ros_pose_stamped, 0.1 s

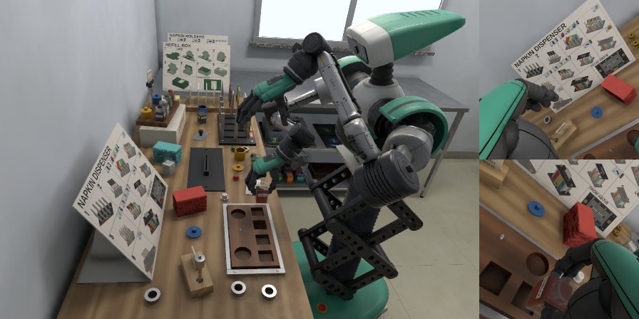R 407 112 108, 0 0 -100, 100 -1 0, 35, tips 15 21 124, 24 71 125, 7 71 125, -10 42 56, -22 41 51. L 444 183 389, 0 -1 -100, -100 0 0, 96, tips 15 12 123, 21 -106 124, 4 -106 125, -13 -107 122, -28 -104 102. Base. Camera 604 942 751, -12 -84 -53, -99 10 7
right_pose: {position: {x: 0.4068, y: 0.1120, z: 0.1081}, orientation: {x: -0.709, y: -0.705, z: -0.002, w: 0.001}}
right_gripper: {position: 0.0350}
right_thumb: {thumb_x: 0.0152, thumb_y: 0.0213, thumb_z: 0.1243}
right_index: {index_x: 0.0235, index_y: 0.0712, index_z: 0.1253}
right_middle: {middle_x: 0.0066, middle_y: 0.0713, middle_z: 0.1252}
right_ring: {ring_x: -0.0099, ring_y: 0.0422, ring_z: 0.0560}
right_little: {little_x: -0.0217, little_y: 0.0414, little_z: 0.0507}
left_pose: {position: {x: 0.4441, y: 0.1826, z: 0.3892}, orientation: {x: 0.707, y: -0.708, z: 0.002, w: 0.004}}
left_gripper: {position: 0.0960}
left_thumb: {thumb_x: 0.0151, thumb_y: 0.0120, thumb_z: 0.1231}
left_index: {index_x: 0.0211, index_y: -0.1057, index_z: 0.1242}
left_middle: {middle_x: 0.0040, middle_y: -0.1062, middle_z: 0.1253}
left_ring: {ring_x: -0.0125, ring_y: -0.1069, ring_z: 0.1215}
left_little: {little_x: -0.0281, little_y: -0.1044, little_z: 0.1022}
base: {forward: 0.0000, left: 0.0000, turn_left: 0.000}

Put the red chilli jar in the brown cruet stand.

right_pose: {position: {x: 0.4058, y: 0.1087, z: 0.1092}, orientation: {x: -0.709, y: -0.705, z: -0.004, w: 0.002}}
right_gripper: {position: 0.0203}
right_thumb: {thumb_x: 0.0163, thumb_y: 0.0389, thumb_z: 0.1204}
right_index: {index_x: 0.0226, index_y: 0.0629, index_z: 0.1235}
right_middle: {middle_x: 0.0062, middle_y: 0.0625, middle_z: 0.1224}
right_ring: {ring_x: -0.0100, ring_y: 0.0424, ring_z: 0.0557}
right_little: {little_x: -0.0213, little_y: 0.0414, little_z: 0.0507}
left_pose: {position: {x: 0.4430, y: 0.1786, z: 0.3903}, orientation: {x: 0.707, y: -0.707, z: 0.001, w: 0.002}}
base: {forward: 0.0049, left: 0.0140, turn_left: -0.010}
